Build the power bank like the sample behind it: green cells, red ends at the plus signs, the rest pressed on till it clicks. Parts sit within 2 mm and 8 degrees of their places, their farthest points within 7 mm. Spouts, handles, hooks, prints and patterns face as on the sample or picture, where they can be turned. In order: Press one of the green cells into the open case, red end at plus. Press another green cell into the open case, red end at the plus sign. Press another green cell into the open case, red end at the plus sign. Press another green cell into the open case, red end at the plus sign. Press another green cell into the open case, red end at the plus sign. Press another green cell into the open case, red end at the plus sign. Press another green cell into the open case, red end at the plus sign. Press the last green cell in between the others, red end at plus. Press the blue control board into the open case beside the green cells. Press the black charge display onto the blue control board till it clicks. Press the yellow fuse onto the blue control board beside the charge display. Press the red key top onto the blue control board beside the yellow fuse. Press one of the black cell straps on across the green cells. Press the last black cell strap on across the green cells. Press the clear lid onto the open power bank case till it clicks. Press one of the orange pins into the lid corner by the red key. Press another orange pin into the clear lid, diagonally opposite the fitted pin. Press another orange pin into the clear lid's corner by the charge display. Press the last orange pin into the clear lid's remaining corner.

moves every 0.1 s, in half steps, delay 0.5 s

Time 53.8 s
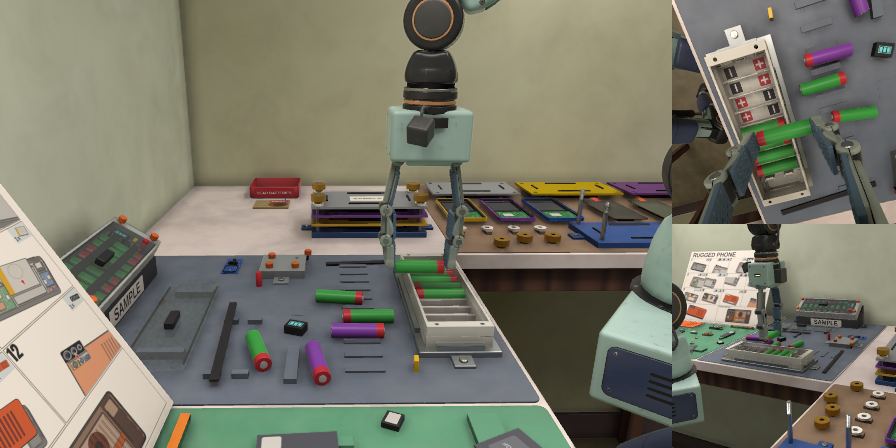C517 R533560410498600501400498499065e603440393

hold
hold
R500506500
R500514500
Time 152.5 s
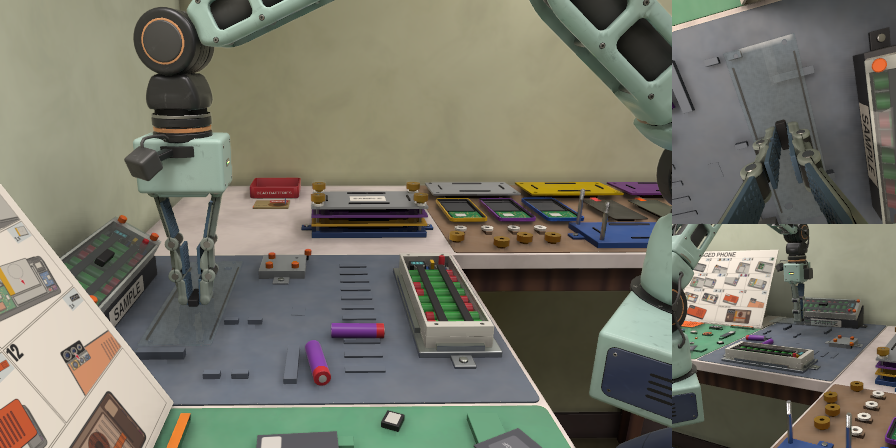C517 R463565397499600500400499496011e547467390

R597492515
R600494516
R600496516
R599498517
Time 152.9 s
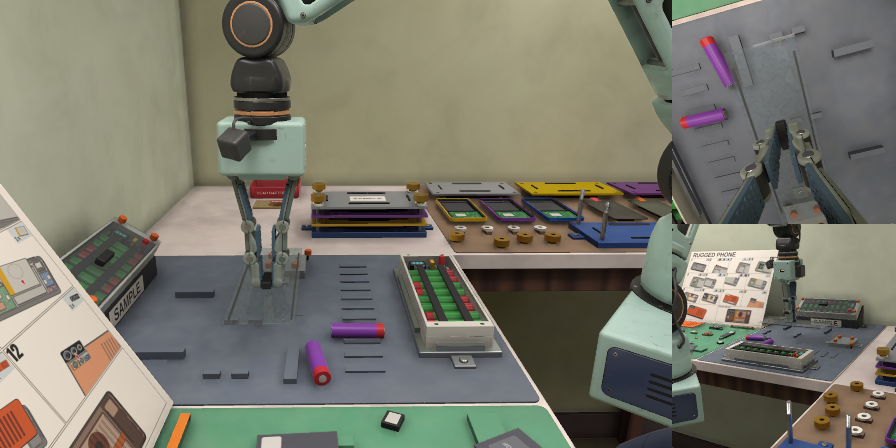C517 R485561401498600500400498496011e565453391

R600500516
R594504515
R585508514500502497500
R563514509
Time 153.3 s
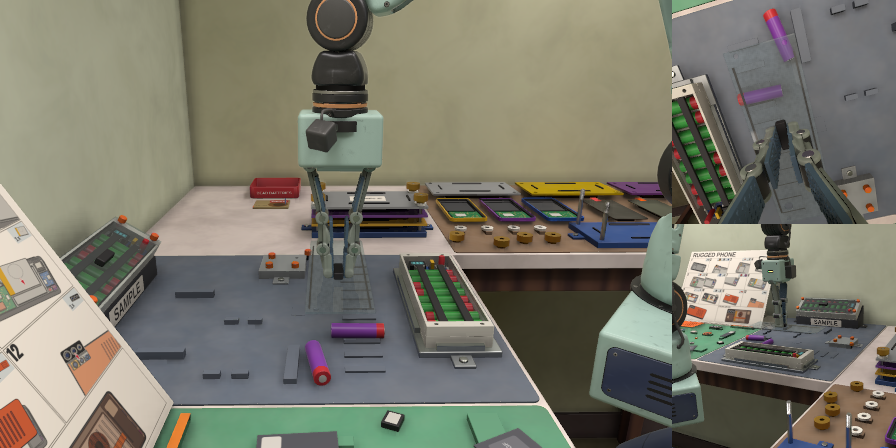C517 R507560404499600500400499497011e583445392

R535522505
R514520503
R504510502
hold
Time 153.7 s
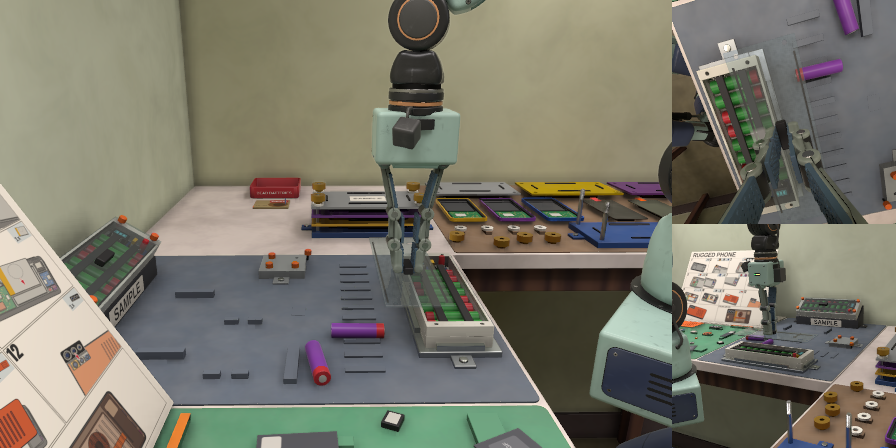C517 R529560408499600500400499497011e601441392

hold
hold
R500504500
R500508500
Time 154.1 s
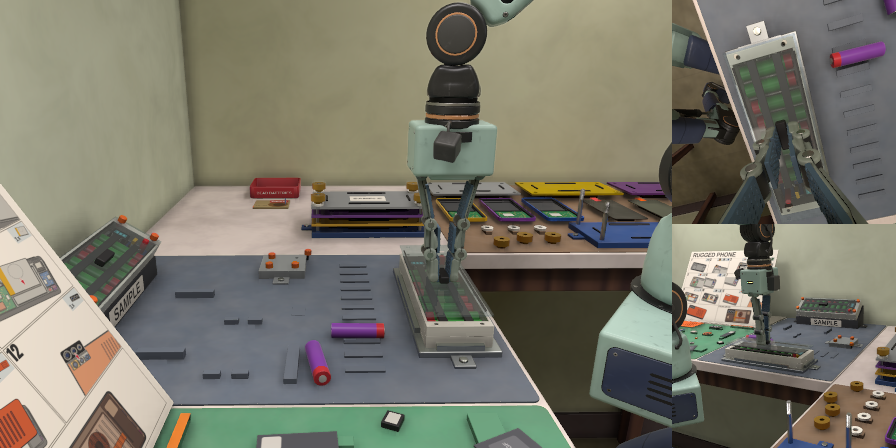C517 R538564409500600500400500498011e606440392

R500510500
R500510500
hold
hold
hold
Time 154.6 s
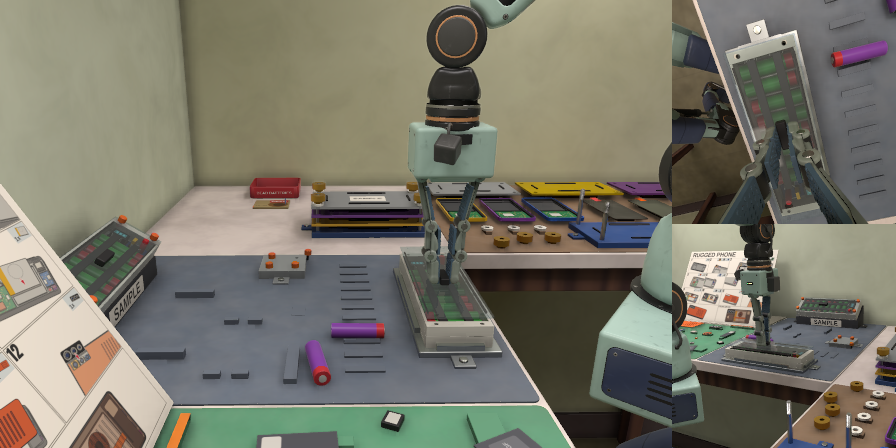C517 R538564409500600500400500498011e606440392

R500510500
R500518500
R500524500
R501528501
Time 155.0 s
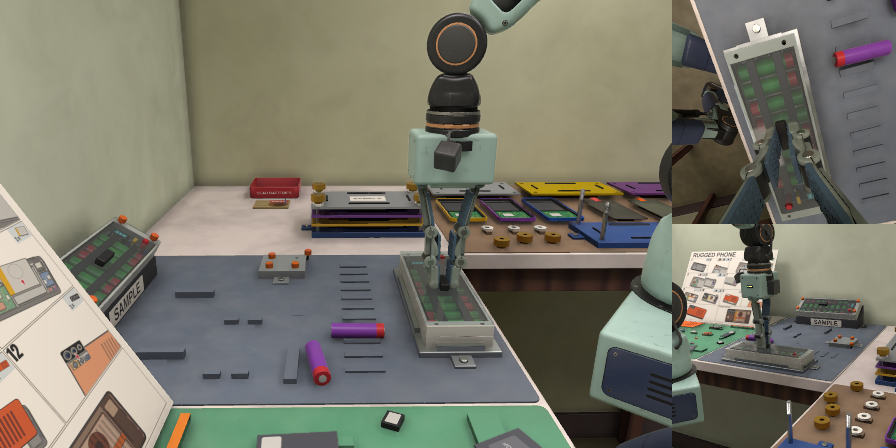C517 R539566409500600500400500498011e604440393

R501520501
R501512501
R501510501
hold
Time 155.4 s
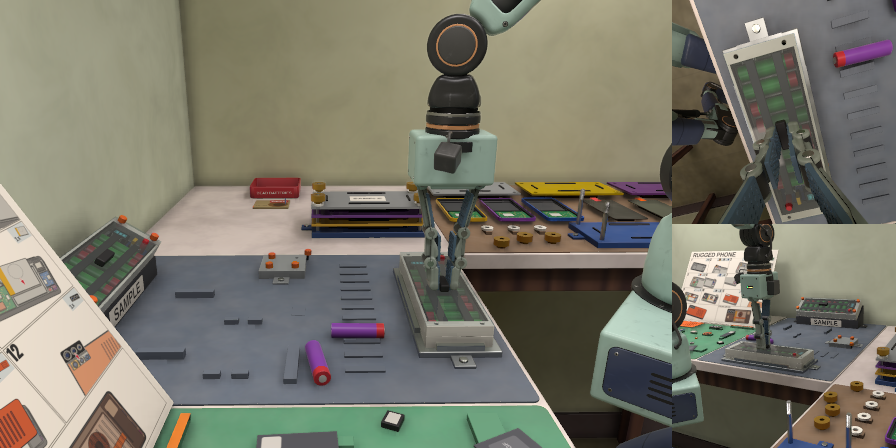C517 R539566409500600500400500498011e604440393

hold
R501510501500500500510
R501510501500500500509
hold
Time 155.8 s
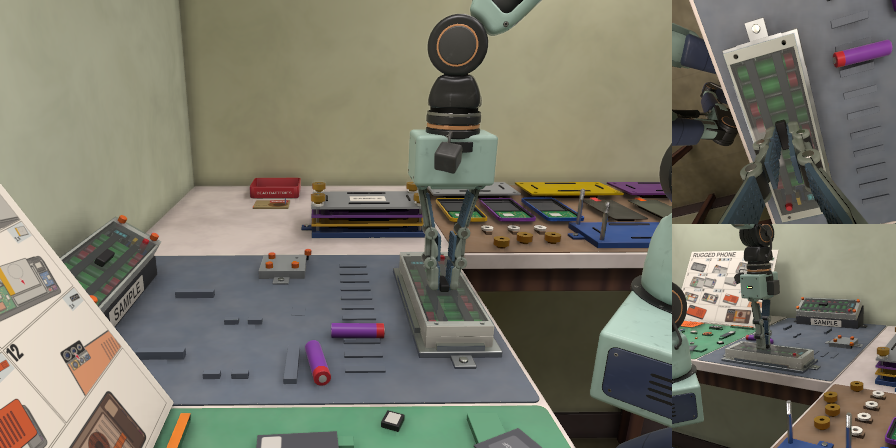C517 R539566409499600500400499498011e604440393

hold
R500498503
R500478503
R481462512
R450460531
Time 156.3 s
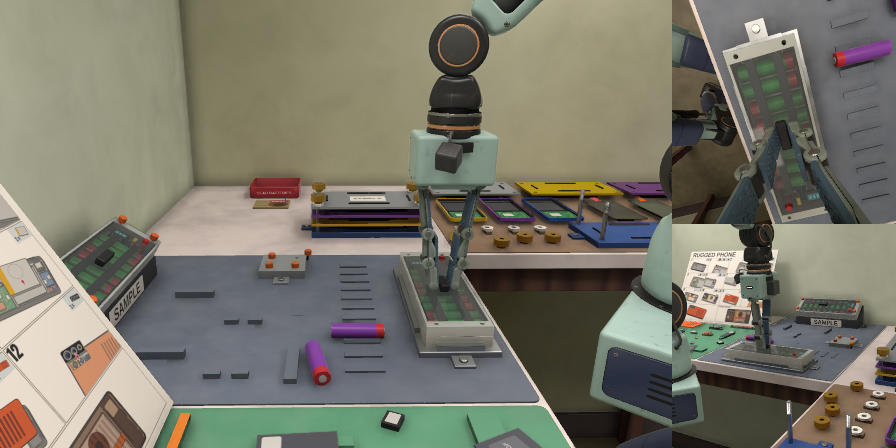C517 R539567409499600500400499498019e605440393

R424472547
R415484553
R414490554e415516509
R412494556
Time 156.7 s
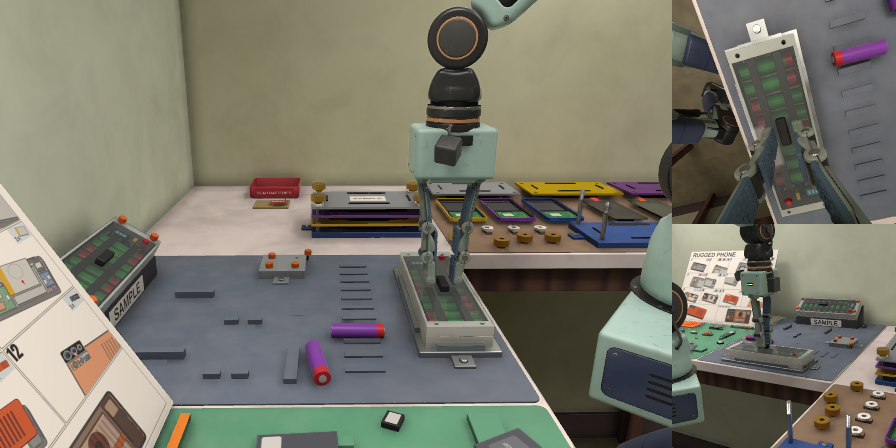C517 R538563410499600500400499498020e606440392

R411498554
R412502556
R414506554
R415512553
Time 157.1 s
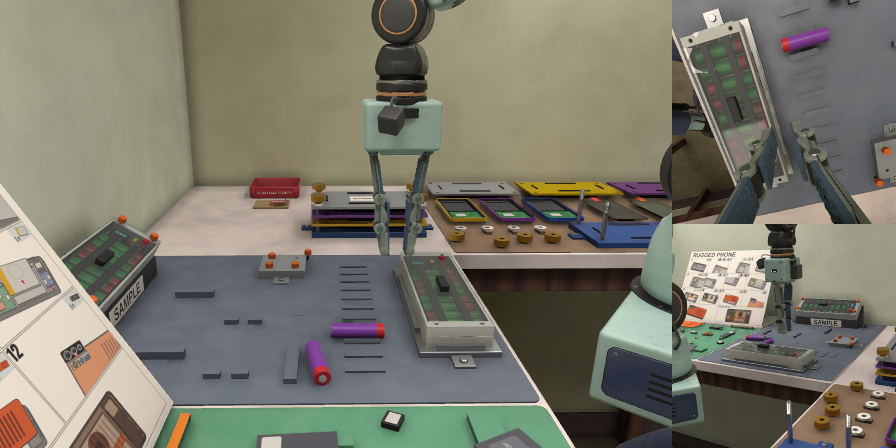C517 R522557420500600500400500498020e595442394

R427518547
R447524534
R470520520
hold
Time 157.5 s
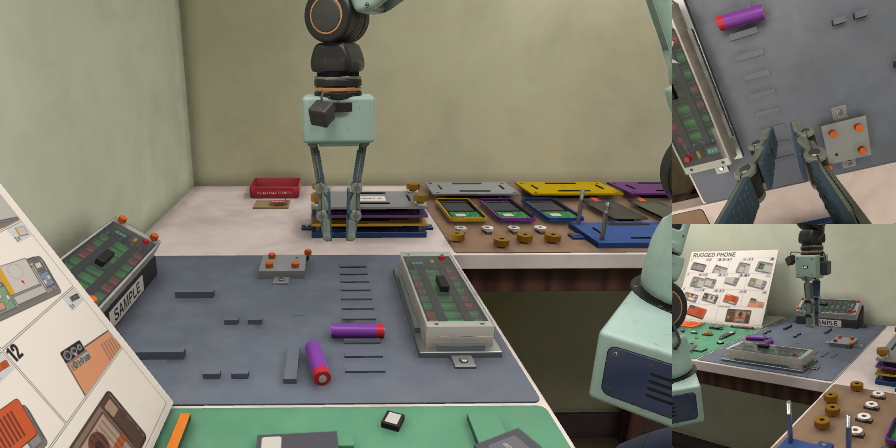C517 R502557432500600500400500498020e576448398

hold
hold
hold
R500518500
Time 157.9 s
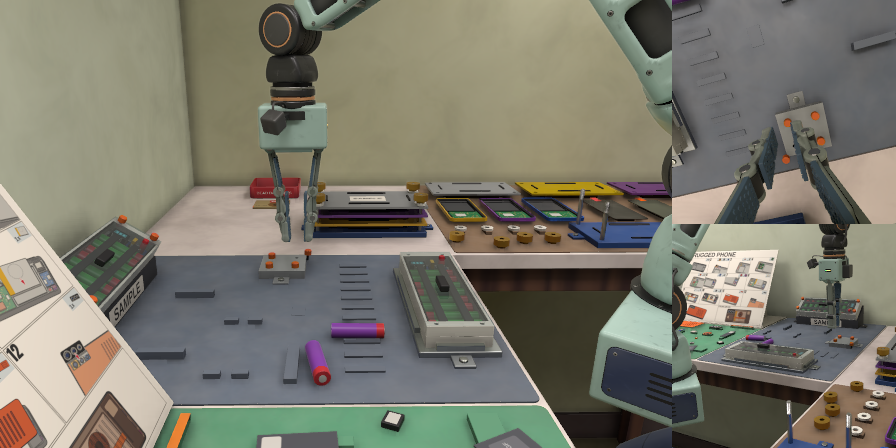C517 R488561441500600500400500498020e561457404

R501536499
R501542499e483512497
R500536500
R499526499
